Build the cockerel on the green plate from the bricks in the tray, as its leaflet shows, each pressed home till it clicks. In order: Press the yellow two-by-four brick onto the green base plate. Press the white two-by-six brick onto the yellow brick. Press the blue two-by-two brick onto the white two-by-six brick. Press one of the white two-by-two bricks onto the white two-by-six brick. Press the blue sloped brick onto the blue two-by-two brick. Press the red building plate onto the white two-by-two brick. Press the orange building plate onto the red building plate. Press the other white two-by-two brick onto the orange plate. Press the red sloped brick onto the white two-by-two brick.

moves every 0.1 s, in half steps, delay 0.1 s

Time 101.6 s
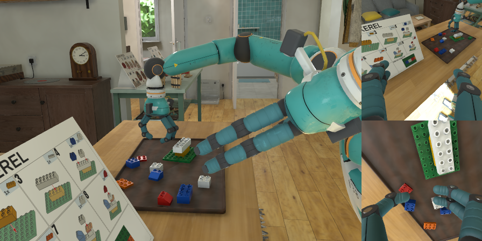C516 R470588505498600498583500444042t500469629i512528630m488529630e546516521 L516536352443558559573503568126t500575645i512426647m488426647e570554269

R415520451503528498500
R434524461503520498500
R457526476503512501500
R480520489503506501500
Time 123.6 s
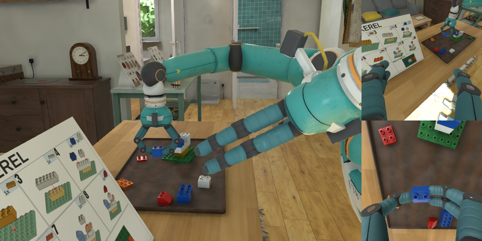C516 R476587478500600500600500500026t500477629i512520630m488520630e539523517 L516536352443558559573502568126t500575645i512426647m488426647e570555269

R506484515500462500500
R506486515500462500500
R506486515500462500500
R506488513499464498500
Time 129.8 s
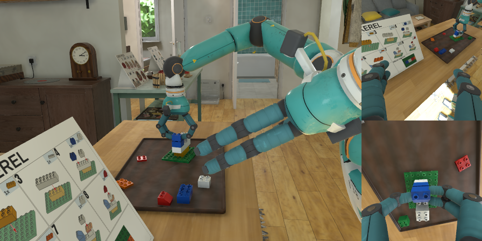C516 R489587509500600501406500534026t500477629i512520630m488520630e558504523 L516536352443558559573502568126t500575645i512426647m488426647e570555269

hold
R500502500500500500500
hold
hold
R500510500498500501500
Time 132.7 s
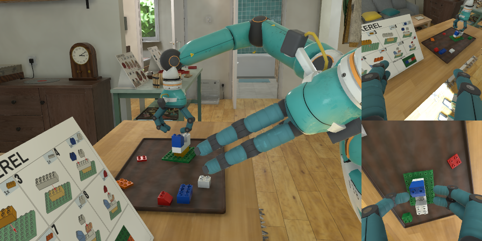C516 R486581509500600500410500544042t500470629i512528630m488528630e557504522 L516536352443558559573502568126t500575645i512426647m488426647e570555269

R461502496500538500500
R460506498502538499500e465532492
R460508498503538501500
R459508497501538502500
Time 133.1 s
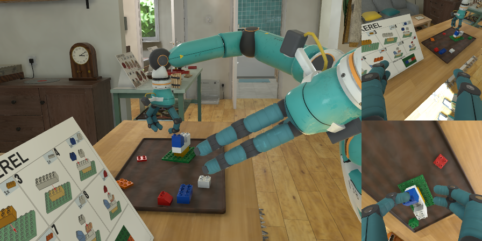C516 R476581508500600500428500570042t500470629i512529631m488528630e548514521 L516536352443558559573503568126t500575645i512426647m488426647e570554269

R463514499500538500500
R460514498500538500500
R460518498501538502500
R460522498501536502500
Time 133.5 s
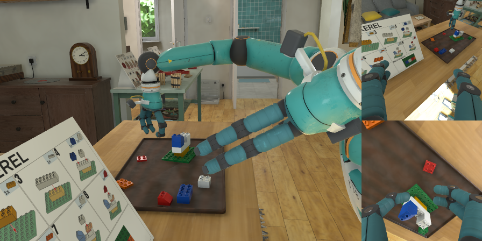C516 R469583508501600499448501585042t500470629i512529631m488528630e542519519 L516536353443558559573502568126t500575645i512426647m488426647e570555269

R462526497501536502500
R464530498503536501500
R470536499503530501500
R479536498500520500500
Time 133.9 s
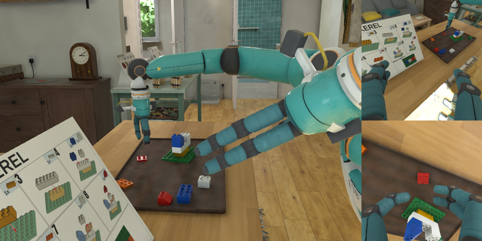C516 R461588508500600500473500596042t500470629i512529631m488528630e535526514 L516536352443558559573502568126t500575645i512426647m488426647e570555269

R490528500
R497516499
R500506500501500502500
R500502500
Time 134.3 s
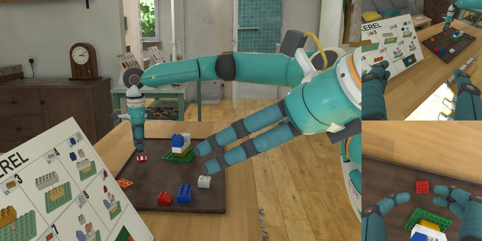C516 R458594507501600500482500598042t500470629i512529631m488528630e532529512 L516536352443558559573502568126t500575645i512426647m488426647e570555269

hold
hold
R500516500
R500530500
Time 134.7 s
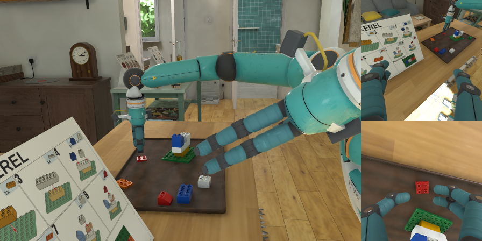C516 R458595507500600500482500598042t500470629i512529631m488528630e532529512 L516536352443558559573502568126t500575645i512426647m488426647e570555269

R501522502500504500500
R501504502500508500500
R503500501500514500500
R503508501500520500500
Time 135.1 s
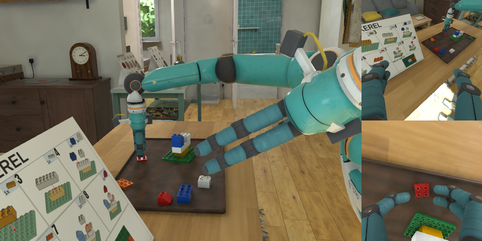C516 R458598508500600500486500599042t500470629i512529631m488528630e532531512 L516536352444558559573502568126t500575645i512426647m488426647e570555269

R503522501500516500500
R503532501500508500500
R500526500
R500514500
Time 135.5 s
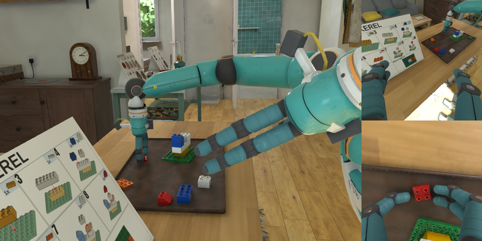C516 R459603508500600500496500600042t500470629i512529631m488528630e532532512 L516536352444558559573502568126t500575645i512426647m488426647e570555269

R500506500
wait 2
Rt500505500i500495500m500495500
hold
Ri500495500
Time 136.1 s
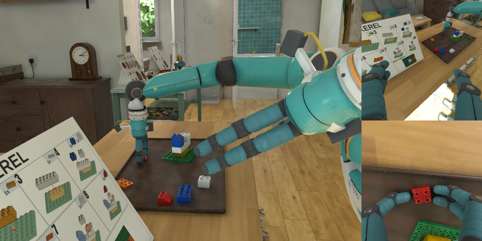C516 R458604508500600500496500600040t500471629i512529631m488528630e532533512 L516536352443558559573502568126t500575645i512426647m488426647e570555269

Rt500503500i500495500m500496500
Ri500495500m500496500
Rt500502500i500495500m500496500
Rt500497500i500495500m500501500
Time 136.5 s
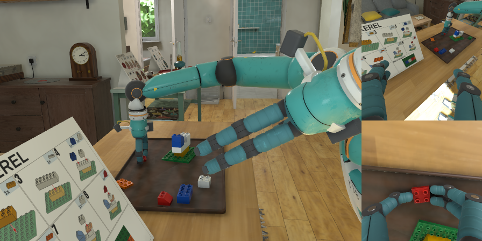C516 R458604508500600500496500600030t500476629i512522631m488522630e532533512 L516536352443558559573502568126t500575645i512426647m488426647e570555269

Rt500500499i500499500m500499500
Rt500505498i500497499m500496499
Rt500510496i500495497m500493497
R501490502500502500500i500494497m500493497
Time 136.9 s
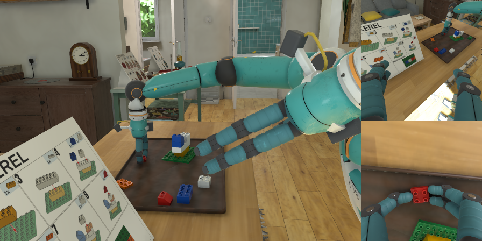C516 R458604508500600500496500600028t500475629i512519631m488521630e532533512 L516536352443558559573502568126t500575645i512426647m488426647e570555269

R502470503500506500500t500510496i500492497m500492497
R508454504500512500500
R516452506500524500500t500510496
R520458508500532500500
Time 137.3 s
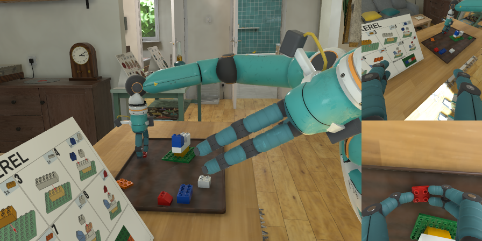C516 R460598508500600500503500600025t500477629i512519630m488520630e534529514 L516536352444558559573502568126t500575645i512426647m488426647e570555269

R521466510500536500500
R522472511500536500500
R524474510500536500500
R524476510500536500500
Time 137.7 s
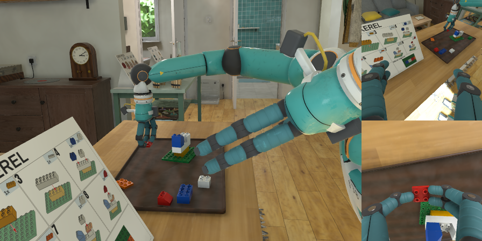C516 R464590510500600500529500596025t500477630i512519631m488520630e539523517 L516536352444558559573502568126t500575645i512426647m488426647e570555269

R524478510499538498500
R524482510499538498500
R524484510500536500500
R524484510500536500500
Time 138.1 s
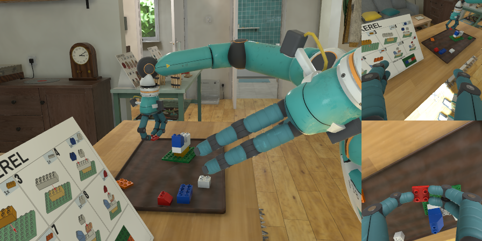C516 R470586513500600500554500584025t500477630i512519631m488520630e544519520 L516536352444558559573502568126t500575645i512426647m488426647e570555269

R525484512500536500500
R525486512500538500500
R522486511500538500500
R522486511500536500500
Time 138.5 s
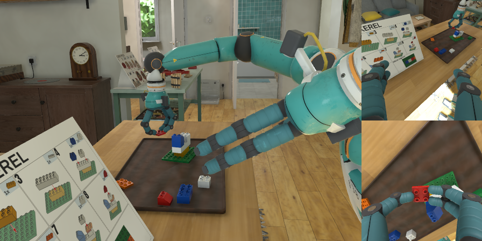C516 R474583515500600500573500569025t500477630i512519631m488520630e548515521 L516536352444558559573502568126t500575645i512426647m488426647e570555269

R524488510500536500500
R524490510500536500500
R524490510499536498500
R525490512501538497500
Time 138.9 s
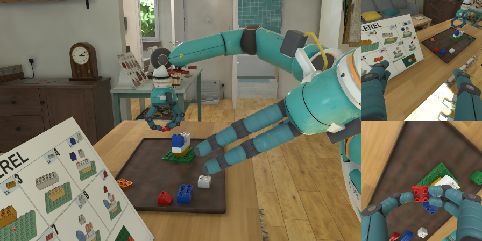C516 R479580517500600500589500546025t500477630i512519631m488520630e553509522 L516536352444558559573502568126t500575645i512426647m488426647e570555269

R524492510500538500500
R524494510500536500500
R524494510500536500500
R522496511500536500500
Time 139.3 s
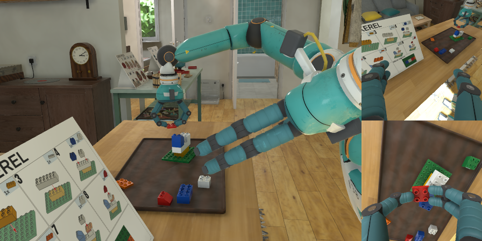C516 R485579519500600500598500520025t500477630i512519631m488520630e557504523 L516536352444558559573502568126t500575645i512426647m488426647e570555269

R524498510500536500500
R524500510500536500500
R524500510500538500500
R524506510500536500500
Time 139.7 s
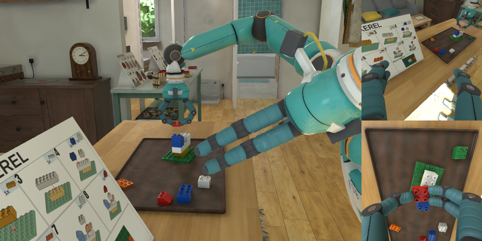C516 R490578521500600500600500493025t500477630i512519631m488520630e562499522 L516536352444558559573502568126t500575645i512426647m488426647e570555269

R522512511502536499500e514490500
R520520508500530500500e511498502
R513528505500520500500
R508528504500512500500t500510494i500491496m500493498
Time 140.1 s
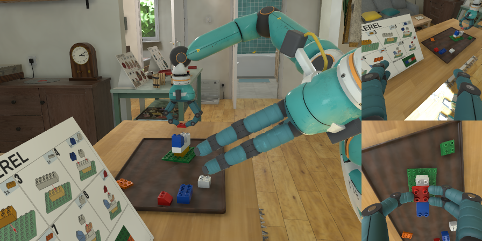C516 R494580524500600500594500467025t500477630i512519631m488520630e565497522 L516536352444558559573502568126t500575645i512426647m488426647e570555269

R503520501
R500510500
hold
hold
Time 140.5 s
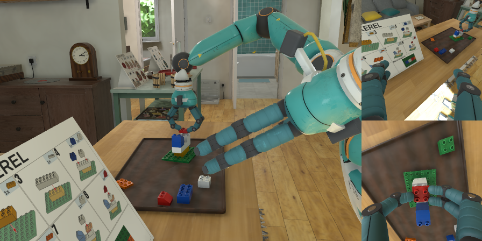C516 R495585524500600500593500462025t500477629i512519631m488520630e564497522 L516536352443558559573502568126t500575645i512426647m488426647e569555269

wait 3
R498504501500496500500
R498508501500494500500
R498508501
R498506501
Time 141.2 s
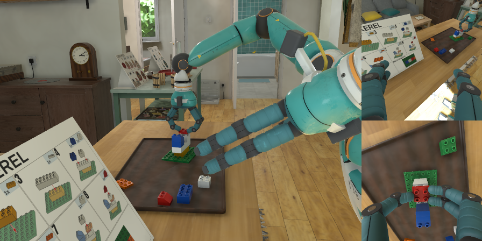C516 R495586524500600500593500464025t500477629i512519631m488520630e564498522 L516536352443558559573502568126t500575645i512426647m488426647e569555269

hold
R500502500
hold
R500502500
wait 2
R502508499
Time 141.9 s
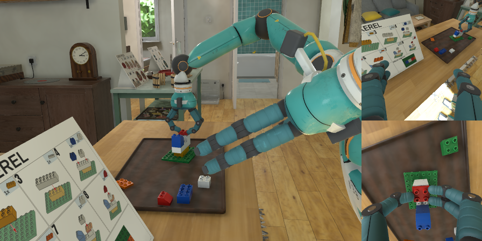C516 R495587524500600500594500465025t500477629i512519631m488520630e563498522 L516536352443558559573502568126t500575645i512426647m488426647e569555269

R502516499
R502524499
R502528499
R502524499
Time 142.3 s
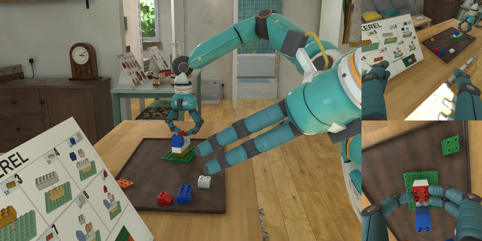C516 R495588524499600500594501465026t500477629i512519630m488519630e563499522 L516536352443558559573502568126t500575645i512426647m488426647e570555269

hold
R502514499
R500506500
R500500500
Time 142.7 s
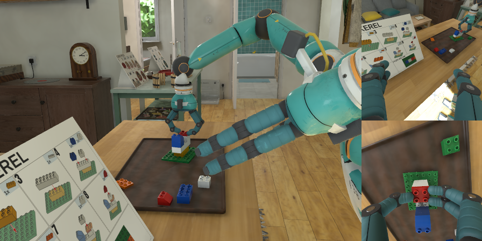C516 R495588524499600500594501465026t500476628i512519630m488519629e563499522 L516536352444558559573502568126t500575645i512426647m488426647e570555269

R500496500
R500496500
Rt500510496m500492497
hold
